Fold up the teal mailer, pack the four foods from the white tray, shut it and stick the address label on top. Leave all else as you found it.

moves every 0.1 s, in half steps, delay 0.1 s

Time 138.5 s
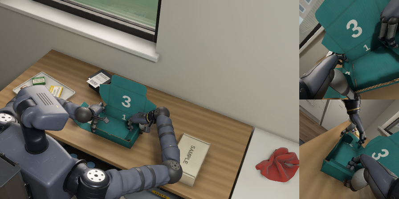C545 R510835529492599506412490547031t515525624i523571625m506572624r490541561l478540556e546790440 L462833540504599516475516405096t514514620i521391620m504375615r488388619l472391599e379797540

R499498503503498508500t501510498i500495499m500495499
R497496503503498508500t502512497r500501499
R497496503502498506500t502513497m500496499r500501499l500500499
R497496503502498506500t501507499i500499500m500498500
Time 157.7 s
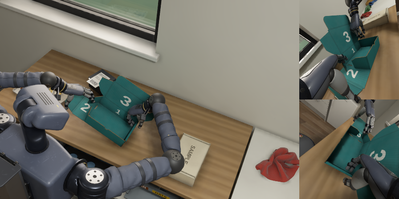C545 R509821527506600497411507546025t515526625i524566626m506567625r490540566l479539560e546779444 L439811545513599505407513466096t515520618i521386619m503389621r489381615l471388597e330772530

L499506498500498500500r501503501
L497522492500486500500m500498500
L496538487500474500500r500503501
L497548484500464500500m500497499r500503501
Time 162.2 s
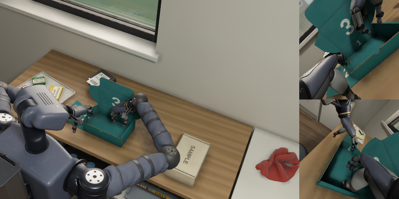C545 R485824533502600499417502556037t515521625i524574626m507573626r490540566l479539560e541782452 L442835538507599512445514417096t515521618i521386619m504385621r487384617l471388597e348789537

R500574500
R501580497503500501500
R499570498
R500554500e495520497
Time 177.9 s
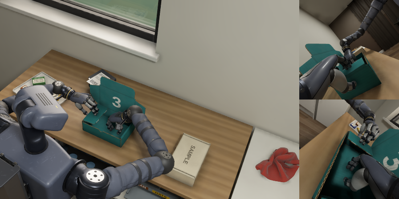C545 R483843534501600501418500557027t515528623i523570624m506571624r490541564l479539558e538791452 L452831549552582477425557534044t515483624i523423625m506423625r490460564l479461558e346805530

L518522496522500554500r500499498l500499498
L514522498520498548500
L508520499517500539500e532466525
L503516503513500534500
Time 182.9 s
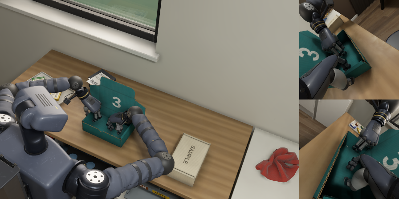C545 R484843534500600502418499557027t515529623i523571624m506572625r490541564l479539558e538791451 L452840550495600508409492541015t516470624i523439624m506439623r490457552l478458550e358792539

hold
hold
hold
hold
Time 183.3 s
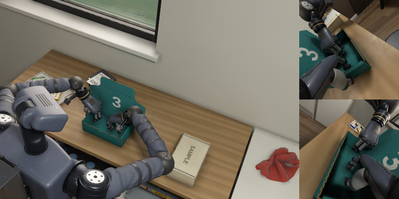C545 R484843534500600502418499557027t515529623i523571624m506572625r490541564l479539558e538791451 L452840550495600508409492542015t516470624i523439624m506439623r490457552l478458550e358792539

hold
L485536507487496498500t501484495i500502499m499503499r500500504l500501501
L485524507485496492500t502473490i499508497m499508497r500500505
L487514506484498489500t504467485i499512495m499511494r500500504
L488508508485498486500t504467485m500510495
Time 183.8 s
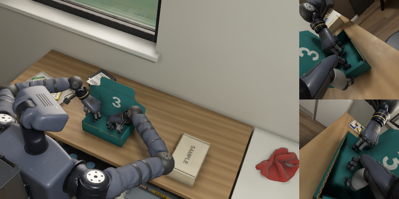C545 R484843534500600501418499557027t515529623i523571624m506572625r490541564l479539558e538791451 L451839550498600505409496542012t515469624i522441623m506441623r490457554l478459551e356793539

L490508508484496484500t505464484i499512496m500511495
L490508508484496484500t505464483i498510496
L488510508484496484500t505463482m499509496r500501500
L489512510487494487500t505462482
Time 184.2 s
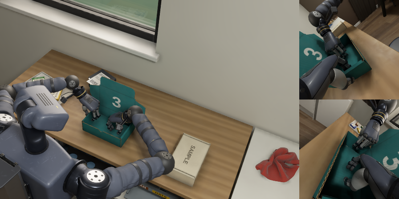C545 R484843534500600501418500557027t515529623i523571624m506572625r490541564l479539558e538791451 L451838549508600500410507543010t514469624i522445623m506445622r490456557l478459551e353795537

L490512509489494491500i499508497
Li499510496m500510495l501499500
hold
hold
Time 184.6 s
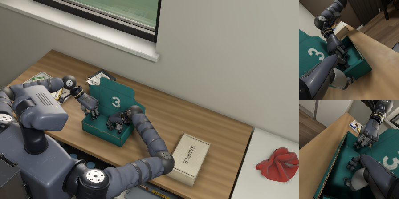C545 R484843534500600501418500557027t516529623i523571624m506572625r490541564l479539558e538791452 L451838549513599497410512542009t515468624i522444623m506444623r490456556l478458551e351795536

Lm499509495
L496516508496496506500t504467485i499507497m499507496
L498516507500496519500t504470487i500506498m499506497
L500520506504496524500t504472489i500505498m500505497
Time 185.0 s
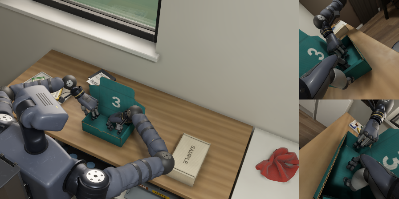C545 R483843534500600501418500557027t515529623i523571624m506571625r490541564l479539558e538791452 L451838550507600500410506542009t515467624i522443623m506443623r490456555l478458551e353794537

L500526506504496524500t503474490
L499534504503496522500t503476491
L497544505502498518500t503477491i499505498m499506498
L496546506500500513500t502478491i499505499m499505499
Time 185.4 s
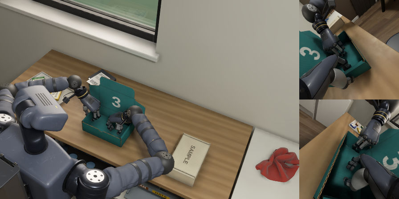C545 R483843534500600501418500557027t515529623i523571624m506572625r490541564l479539558e538791452 L451839550494600506409492541009t515467624i523443623m506443622r490457554l478458551e358792539

L494544506t502478492i499504499
hold
Lm500505499
Lt502479492
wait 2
L494534506492498501500t502482495i500503500m500503500
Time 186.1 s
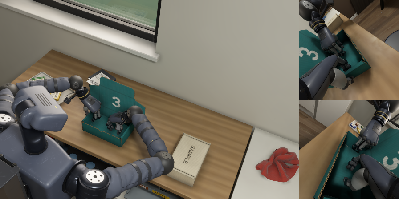C545 R483843534500600501418500557027t515529623i523571624m506572625r490541564l479539558e538791452 L451839550493600507409491541010t515467624i523443623m506443622r490457553l478458551e358792540

L494526506491498497500t501485495i500501500m500502500e488504496
L496524506t501487496m500501500
L497524505494498500500t501488497i500500501
L499524504494498500500t501489497m500500501
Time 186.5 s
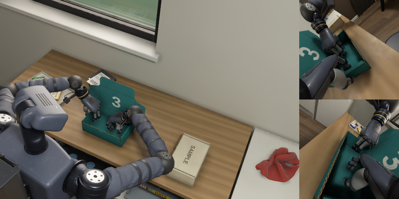C545 R483843534500600501418500557027t515529623i523571624m506571625r490541564l479539558e538791451 L451839550495600505409493541011t515468624i523442624m506442623r490457554l478458551e357792539

Lt501492498
L499524504t500497499i500500499m500501500r500500501
L501522504t500499500m500501499
L501518504t500501500i500499499m500499499
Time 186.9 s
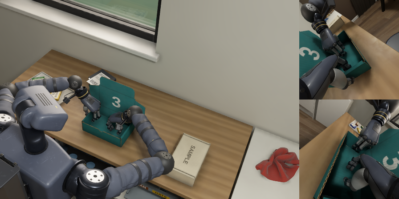C545 R483843534500600501418500557027t515529623i523571624m506571625r490541564l479539558e538791451 L451839550496600505409494541012t515470624i523442624m506442624r490457554l478458551e357792539

L501508502i500498500m500498500r500500501
L501494502i500499500m500498500
L501484504
L501484504i500502500
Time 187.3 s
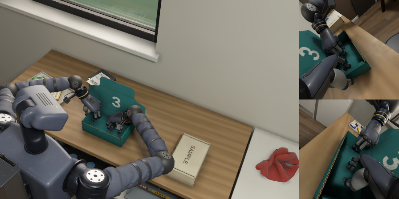C545 R483843534500600501418500557027t516528623i523571624m506571625r490541564l479539558e538791452 L451838549495600503409494540016t515471625i523440624m506439624r490457554l478458551e357791540

hold
Lt501498499
Lm500501499
Li499503499m500502499
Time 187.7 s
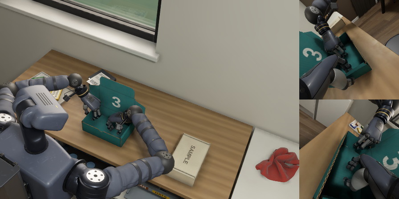C545 R483843534500600501418500557027t516528623i523571624m506571625r490541564l479539558e538791452 L451836549495600503409495540016t515471624i523440624m506439623r491457554l478458551e357791540

hold
L503502503
L503500503i500503499
Lt500498500
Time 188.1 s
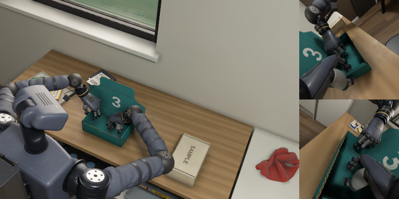C545 R483843534500600501418500557027t516528623i523571624m506571625r490541564l479539558e538791452 L451836549495600503409495540015t515471624i523441624m506440623r491457554l478458551e357791540

hold
Lt500497499m500501500
Lt500497499i500503499
L499504504497500497500t500496499i500498501m500497502r500503512l501503508
L497506505494500487500t500491498i500500501m500499501r500503510l501503507
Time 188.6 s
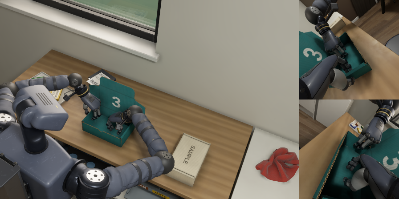C545 R483843534500600501418500557027t516528623i523571624m506571625r490541564l479539558e538791452 L451836549496600502409496540015t515470624i523441624m506440624r491458557l479459553e357791540

L496510506492500482500t501485496i499503499m500503499r499501504l500501502
L496514506492500482500t501485496i499506498m500505498r499500497l500500498
L498516507492500484500i499507497m500505498
L499518504492500488500r500499497l501499498
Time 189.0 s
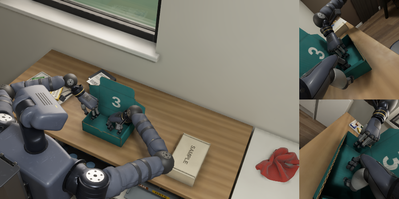C545 R483843534501600501418500557027t516528623i523571624m506571625r490541564l479539558e538791452 L450837550510599497409510540006t516464623i523443624m506442623r490459561l479461556e352794537

L501522504494500502500l501499498
L505526503497502518500i500503499r500499497l500499498
L507532502499500530500r500499498l500500498
L508536504500498532500t501489497i500502500m500501500r500499498l500499498
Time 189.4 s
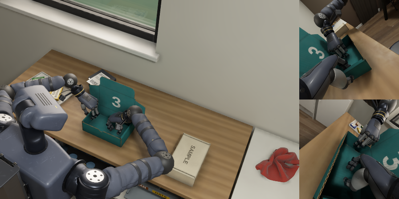C545 R483843534501600501418500557027t515528623i523571624m506571625r490541564l479539558e538791452 L450837550502600497409503541005t515464623i523444623m506443622r490457556l478459553e355793538

L504544505500498525500
L499552504496500514500l500499499
L497554505
L496552506
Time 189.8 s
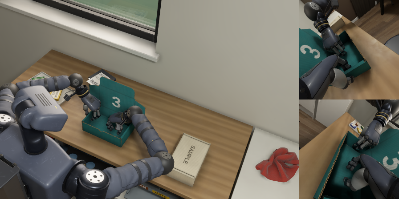C545 R483843534501600501418500557027t515529623i523571624m506572625r490541564l479539558e538791452 L451838550494600500409494541006t516466624i523445623m506444623r490457553l478458551e359792540

hold
hold
hold
L496542506t502477491i499505498m500505498r499500504l501500501
L496538506489498504500t504465482i498512494m499511494
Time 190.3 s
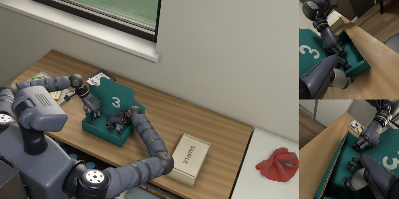C545 R483843534501600501418500557027t515529623i523571624m506572625r490541564l479539558e538791451 L451839550493600501409493541005t516466624i523446623m506445622r490457552l478458551e359792540

L496532506488498502500t504463481i498512494m499511494
L497524505487498498500t505462480i498514494m499512494
L497516505486498496500
L497510505487496494500t505462480i497513494l500500499e489500497
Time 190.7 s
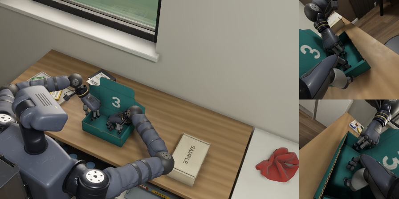C545 R483843534500600501418500557027t515529623i523571624m506571625r490541564l479539558e538791451 L450838550496600498409497542004t516465624i524447623m505446623r490457554l478458552e358793539

L497504505487496492500r500500502
L497498505486498490500
L497496505485498488500
L498494507487496485500
